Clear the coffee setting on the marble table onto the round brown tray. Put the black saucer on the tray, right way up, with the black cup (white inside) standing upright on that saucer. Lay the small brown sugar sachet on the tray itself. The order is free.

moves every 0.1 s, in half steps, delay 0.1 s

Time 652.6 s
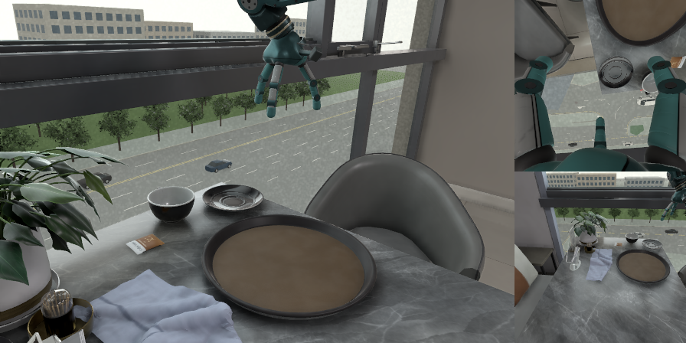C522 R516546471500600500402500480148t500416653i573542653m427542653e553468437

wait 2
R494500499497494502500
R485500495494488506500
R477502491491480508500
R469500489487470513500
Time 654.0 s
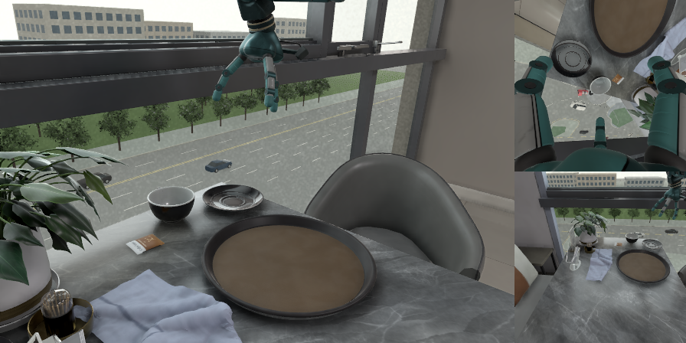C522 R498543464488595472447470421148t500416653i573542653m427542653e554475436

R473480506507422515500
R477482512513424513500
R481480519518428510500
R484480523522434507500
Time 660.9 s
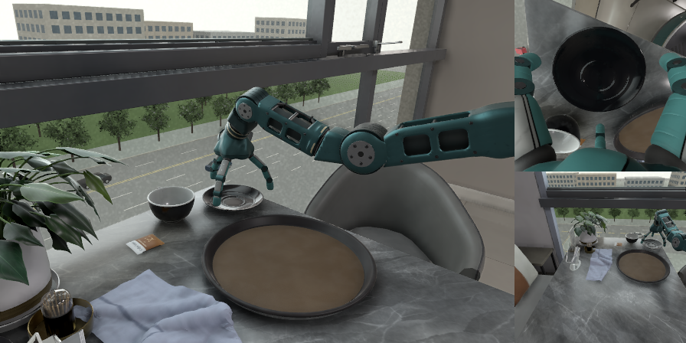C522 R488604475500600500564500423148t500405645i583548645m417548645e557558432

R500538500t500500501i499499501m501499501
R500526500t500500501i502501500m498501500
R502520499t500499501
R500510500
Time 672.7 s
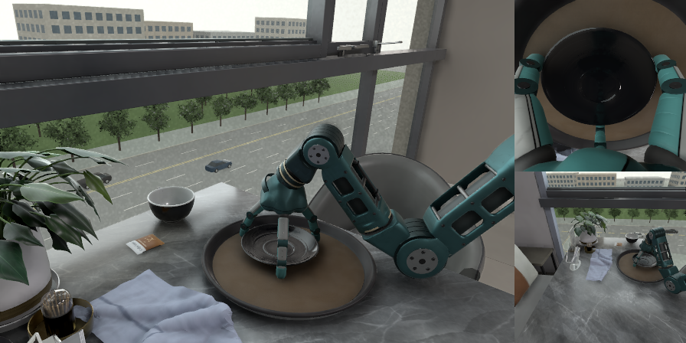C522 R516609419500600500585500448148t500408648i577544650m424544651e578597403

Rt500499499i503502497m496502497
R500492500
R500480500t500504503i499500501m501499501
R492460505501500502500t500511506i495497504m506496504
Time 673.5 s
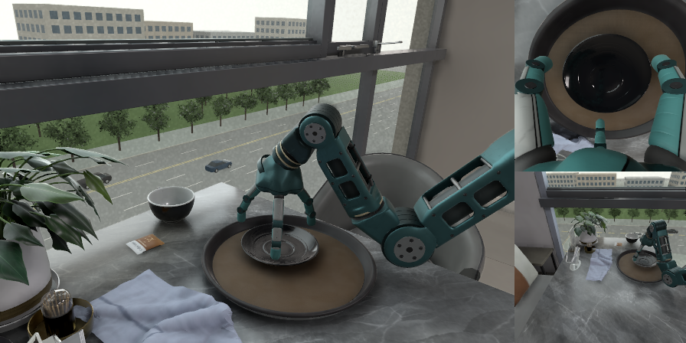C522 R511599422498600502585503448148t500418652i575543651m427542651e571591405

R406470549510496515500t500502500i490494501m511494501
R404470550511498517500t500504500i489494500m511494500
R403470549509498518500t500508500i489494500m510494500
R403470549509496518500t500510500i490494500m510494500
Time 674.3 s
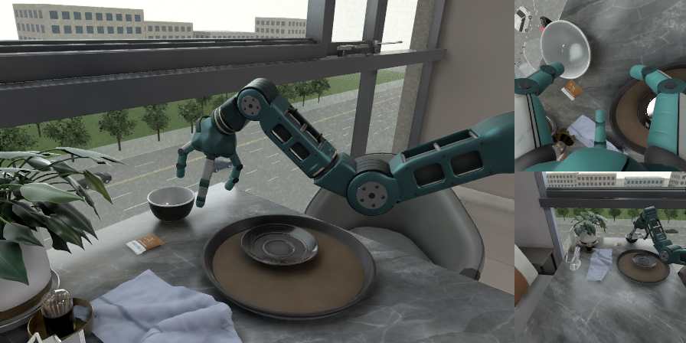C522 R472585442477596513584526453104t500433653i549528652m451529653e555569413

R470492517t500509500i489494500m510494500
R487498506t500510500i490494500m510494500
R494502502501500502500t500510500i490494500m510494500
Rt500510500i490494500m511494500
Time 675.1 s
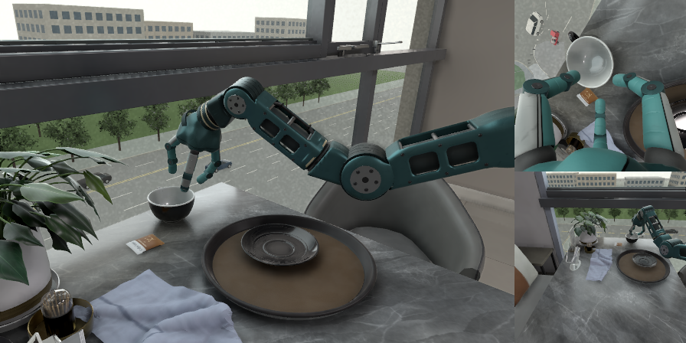C522 R464584446472595516583532455054t500457653i527515652m473516653e553564415

Rt500513500i497498500
R500504500t500501499i498499499m503498499
R500504500t500505498i490494497m509495497
R500504500t500504500i499499500m501500500
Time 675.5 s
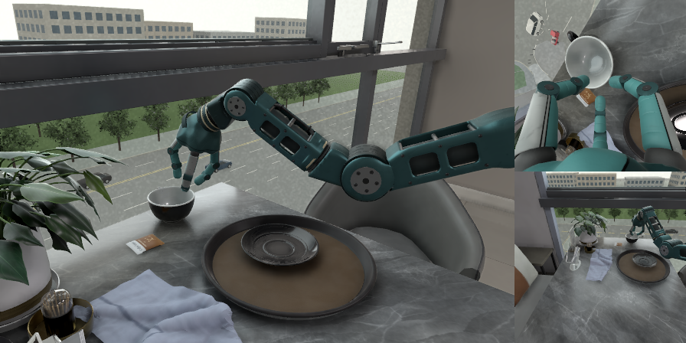C522 R464585446472595516583532455034t500472653i521512652m479512653e553565415

R500504500t500505499i496498498m504498498
R500504500t500510497i490494495m510494495
R500504500t500501501i503502501m497502501
R500504500t500501500i500500501m501500500
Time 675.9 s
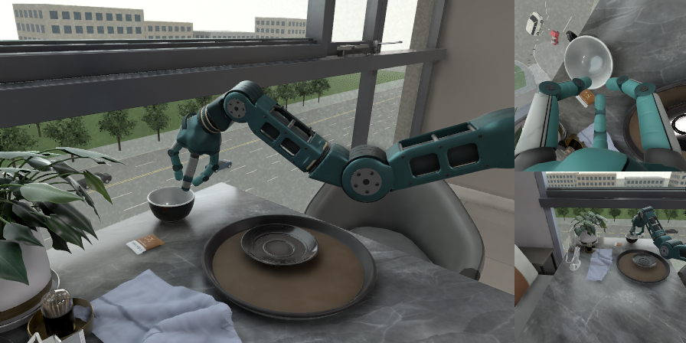C522 R464586446472595516583532455022t500477651i515509650m485508650e553565415

R502504499t500497502i508505503m492505503
R502504499i504503502m495503502
R500504500
R500504500m498501501
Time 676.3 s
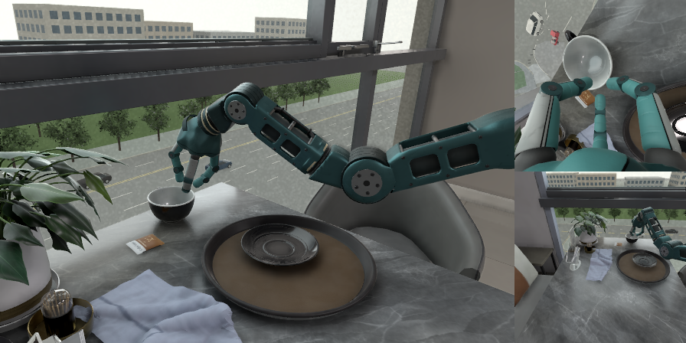C522 R464587446472595516583532455027t500477652i519511652m482511652e554566415

R500504500
R500504500
R500504500
R500504500
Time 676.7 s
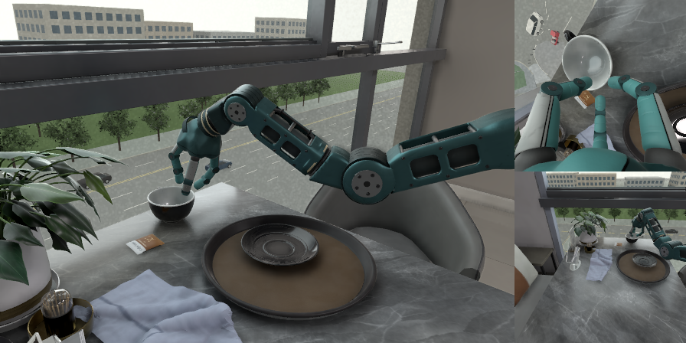C522 R464587446471595516583532455030t500477652i520511652m480512652e554566415

R500504500
R500504500
R500504500
R500504500
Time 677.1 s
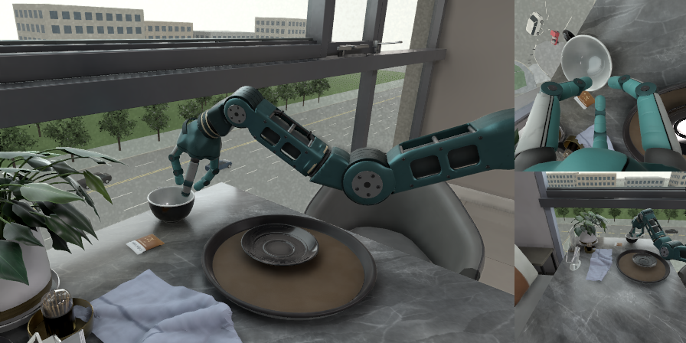C522 R464588446472595516583532455030t500477652i520511652m480512652e554566415

R500504500
R500504500
hold
hold
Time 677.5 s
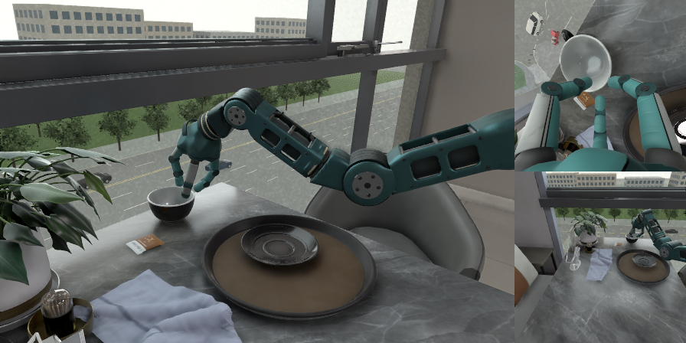C522 R464589446472595516583532455030t500477652i520511652m480512652e554567415

hold
R502508499
R502520499
R502534499
R500542500
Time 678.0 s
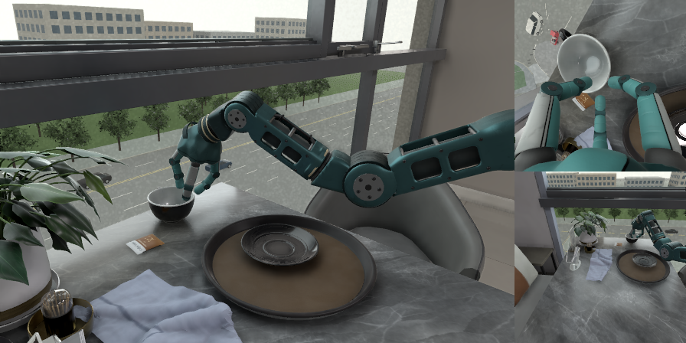C522 R464591446472595515583532455030t500477652i520511652m480512652e555568414

R500544500
R500538500t500502500i498499500m502499500
R500530500i497498499m503498499
R501522502t500507497i490494495m510494495
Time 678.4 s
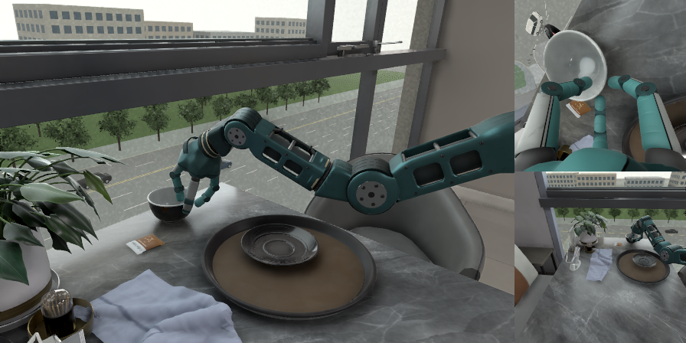C522 R464600446472595516583532455029t500477652i520511653m480511653e556571414

R500510500t500503500i498499500m502499500
Rt500505498i494496497m506496497
Rt500498502i503502503m497502503
Rt500502499i497498499m503498499
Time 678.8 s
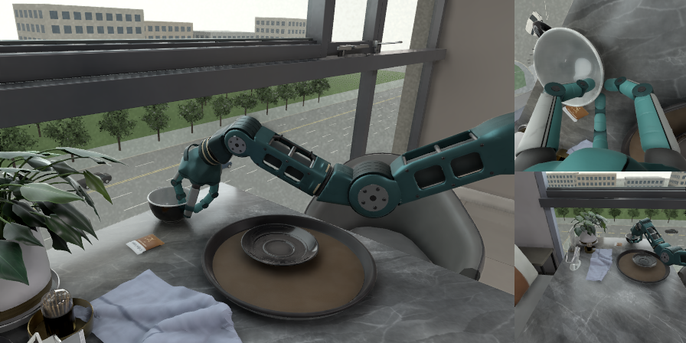C522 R464603446472595515583532455017t500482651i514508651m486508651e557572414

Rt500499501i502501502m498501502
Rt500503501i498499501m502499501
hold
Rt500504501i497498501m503498501
Rt500505500i496498500m504498500
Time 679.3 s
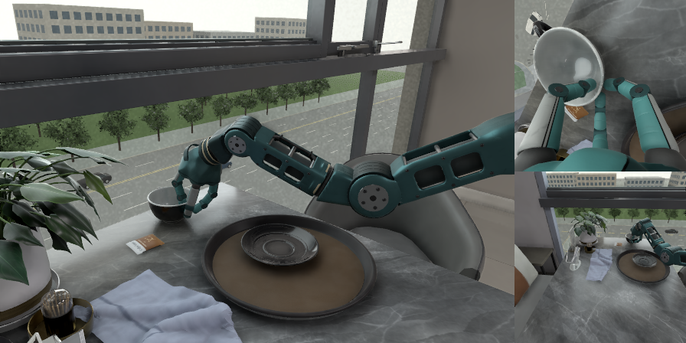C522 R464603446472595516583532455015t500484652i513508652m487508652e557572414

Rt500505500i496497500m504497500
Rt500500499i495497500m505497500
Rt500499500i495497500m505497500
Ri500500499m505497500
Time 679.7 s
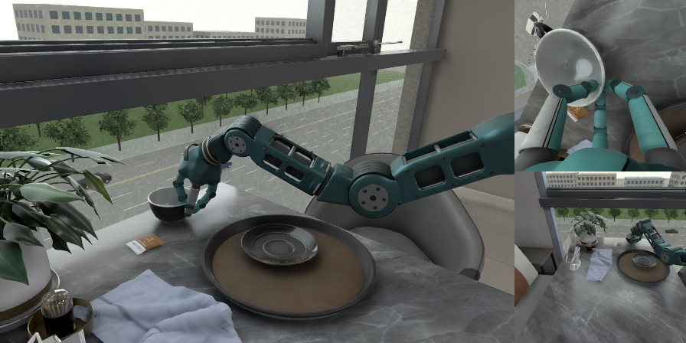C522 R464603446472595516583532455006t500487653i509505653m491505653e557572414

Rt500507497i492496495m507496495
Rt500517491i481489486m519489486
Rt500526484i471483476m528484475
Rt500525484i470483474m529483474
Rt500523486i473485478m526485477
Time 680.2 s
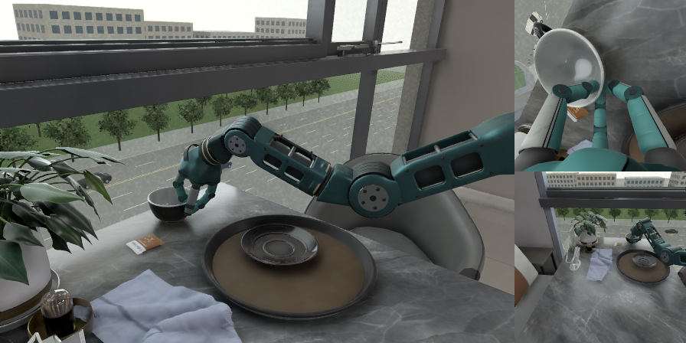C522 R464603446472595516583532455000t500489652i506504651m494503652e557572414

R500496500t500517490i479488484m521488484
R500488500
R500476500
R503456498t500518490
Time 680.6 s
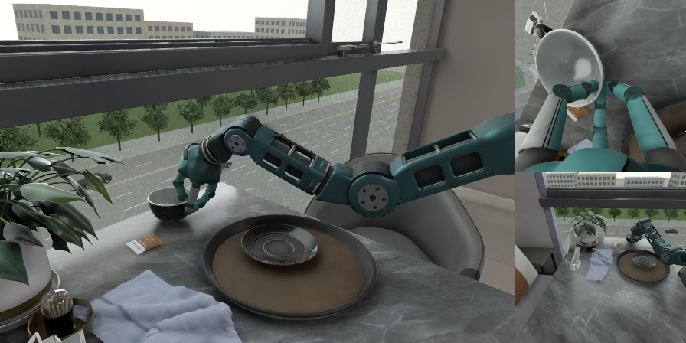C522 R465602446472595515583532455000t500489652i506503651m494503652e557572414

R509442496t500520489i478487483m522487482
R516450492t500522487i475485480m525486479
R518470491t500524485i472484476m527484476
R512486492t500525484i471483475m529484474
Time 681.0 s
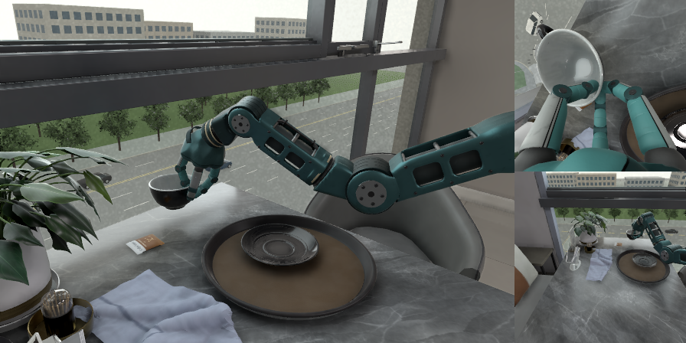C522 R466593445472595515583532455000t500489652i506503651m495503652e556570414

hold
hold
hold
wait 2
R510498493501504502500
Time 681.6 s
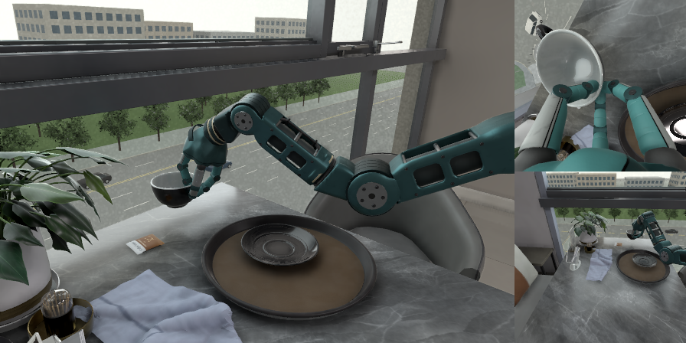C522 R468591444472595515583532455000t500489652i506503651m495503652e556571414

R523498485501508502500
R546498468501516502500
R565498453500524500500
R579500442500530500500
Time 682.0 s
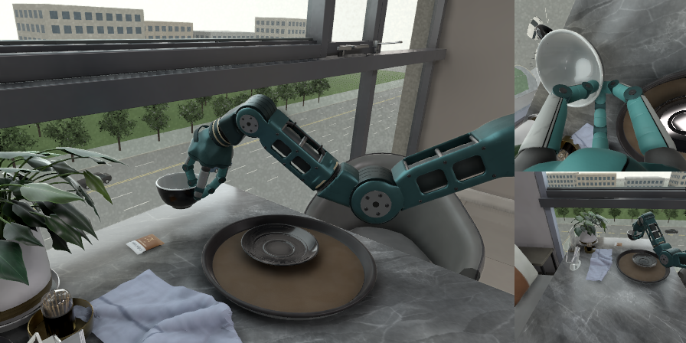C522 R472591441472594517580533450000t500489652i506503651m495503652e559576411

R588500438502532499500
R593500435502534499500
R593498435500534500500
R593498435499536498500
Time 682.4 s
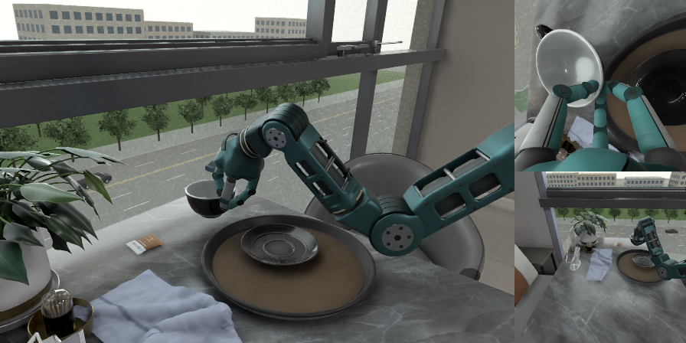C522 R490591429476594523567533434000t500489652i506503651m495503652e565586401

R592500436501534497500
R592500436501534497500
R590502437501534497500
R575512447502530499500
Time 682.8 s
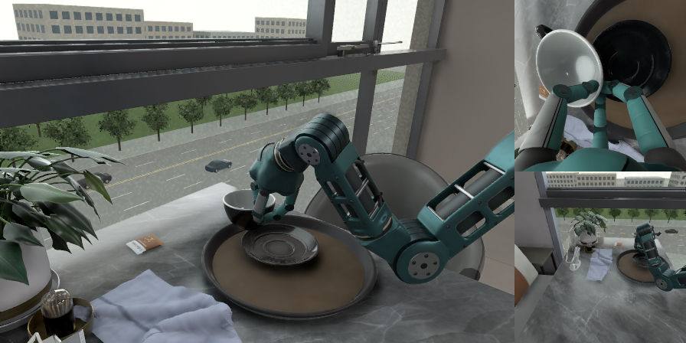C522 R509591416482594528549533419000t500489652i506503651m495503652e572592390

R555524460502522499500
R532534479
R512534492499504498500
R502528499
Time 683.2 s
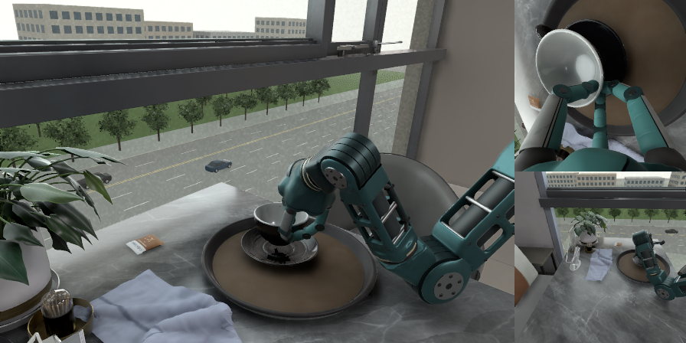C522 R521595408487594530536533413000t500489652i506503651m495503652e578596385

R500520500t500519489i477487482m523487482
R500510500t500507497i492495495m508495495
R500504500t500499500i501500500m499500500
Rt500499500m499501500
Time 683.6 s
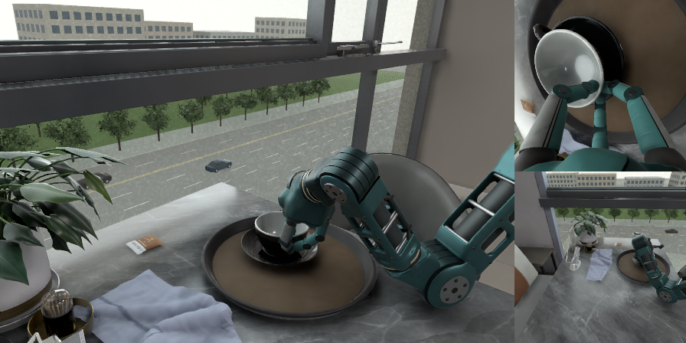C522 R521600407487595530536532412000t500489652i506503651m494503652e580598385

R500500500t500498500i501501500m499501500
R500498500t500498499i502501499m498501499
Rt500495500i506503500m494503500
Rt500489500i511506500m488507500
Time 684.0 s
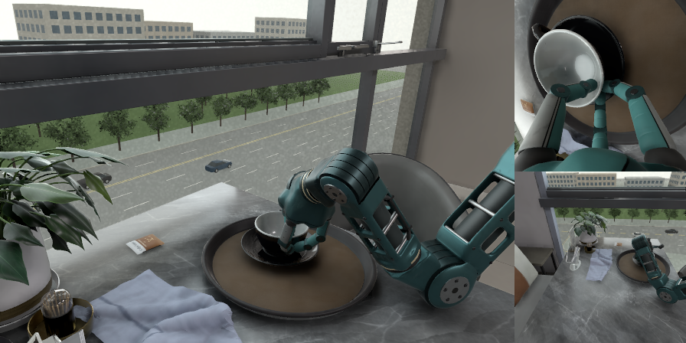C522 R521600407487595530536533412005t500486653i508505652m492504652e581598385

Rt500489500i512507501m487507501
Rt500494500
R500490500i505503501
R500476500
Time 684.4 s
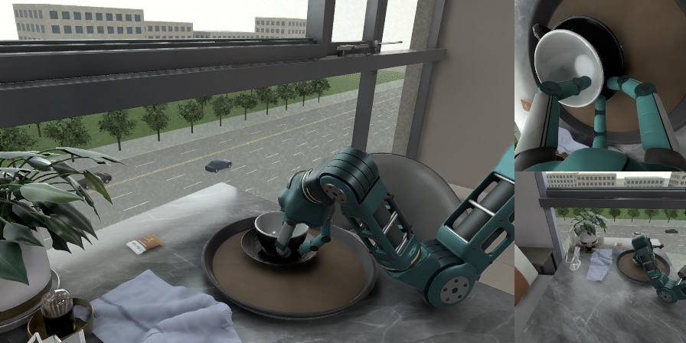C522 R521600407487595530536533413028t500475652i518510652m481511652e580598385

R496454501t500498500i503502500m497501500
R491434501
R476442506500490500500
R456466509500474500500
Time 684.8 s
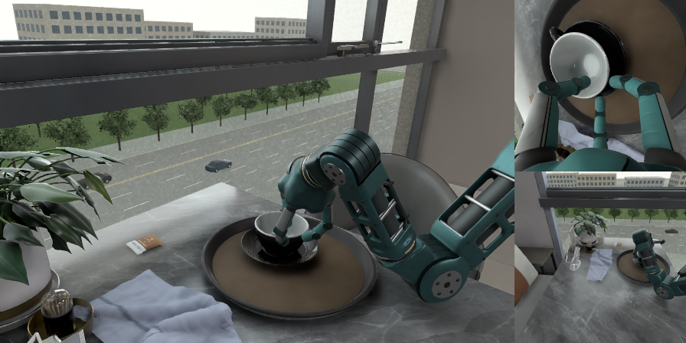C522 R521591407487595530536533413036t500473652i523513652m477513653e575594384

R439488513502464499500
R429498515500462500500
R418504517501462502500
R408510519501462502500
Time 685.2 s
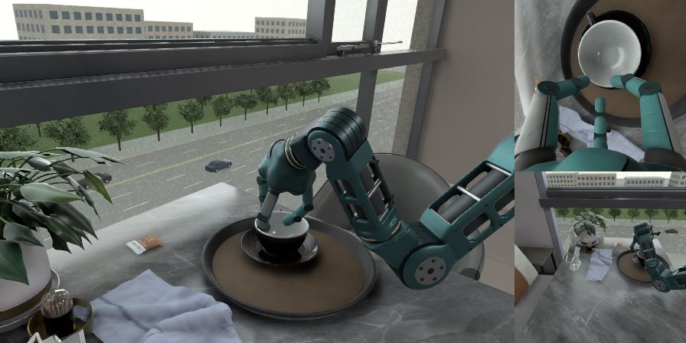C522 R509587410482595527554533422038t500473652i523514652m476514653e570590387

R399516520499464503500
R391522523499466503500
R388524523499466503500
R388524523499468503500
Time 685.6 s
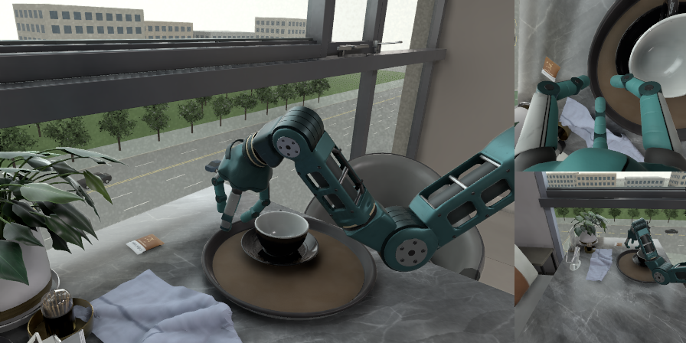C522 R488590414476594522572533439038t500473652i524514652m476514653e564585393

R388524523499468503500
R389526524499468503500
R397524522501470504500
R405520519501472504500
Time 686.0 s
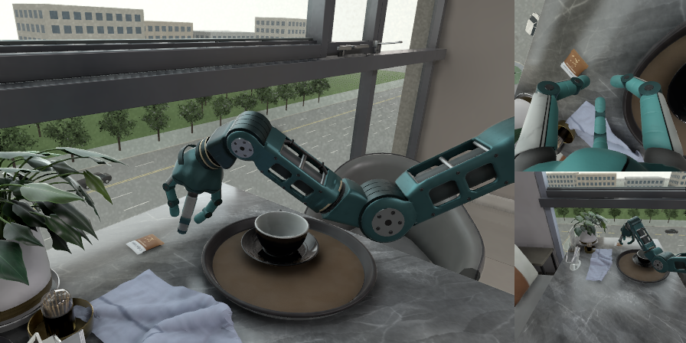C522 R465595418472595516584532457038t500473652i524514652m476514653e556574399

R423516514499478503500
R448510512499484503500
R470508505
R487504502499496503500
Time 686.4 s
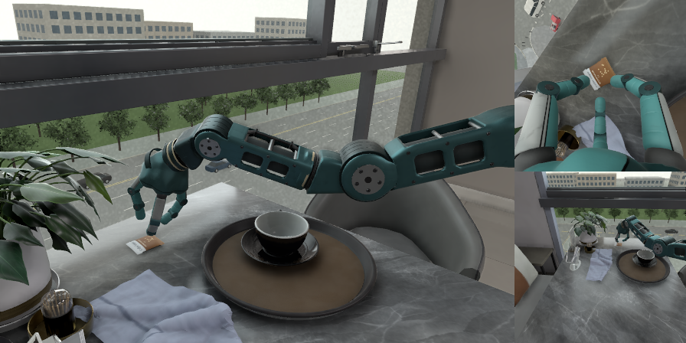C522 R450598421469594511589533470038t500473652i524514652m476514653e548558404

hold
hold
R500512500
R497526499501500502500
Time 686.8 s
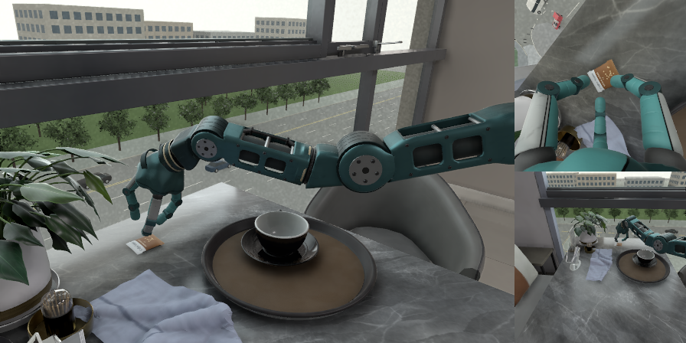C522 R447598422467594510590534472038t500473652i524514652m476514653e548556405

R497540499
R496544498501500502500
R497536499
R497524499t500503500i498499500m503498500
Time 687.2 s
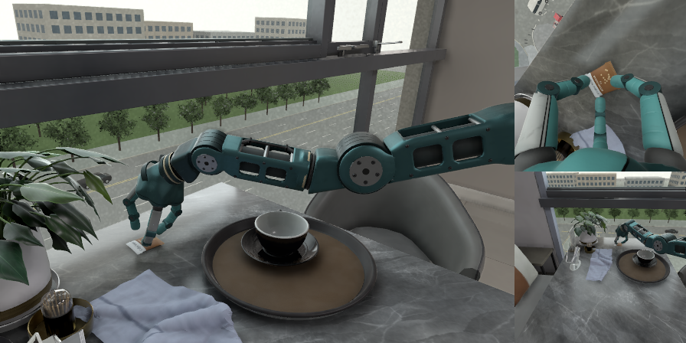C522 R447604422467594511590535472038t500473652i524514652m476514653e548556404

R500512500t500505500i496498500m505497500
R500506500
Rt500505500i497498501m505497500
Rt500505500i497498501m504497500
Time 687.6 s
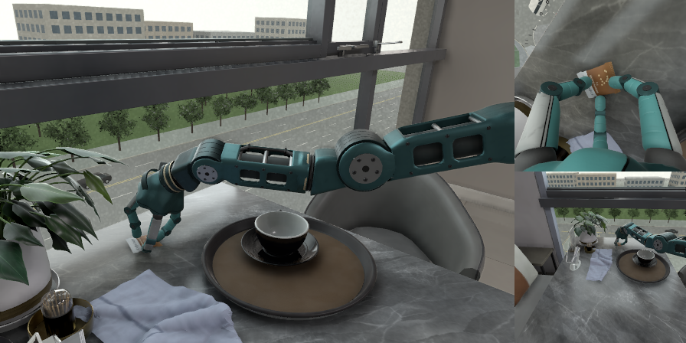C522 R447609422466594511589535473030t500477652i520512652m480511653e547555404

R500504500t500505500i497498501m505497500
Rt500505500i496498500m505497500
R500504500t500505500i496498500m505497500
R500504500t500505500i497498501m505497500
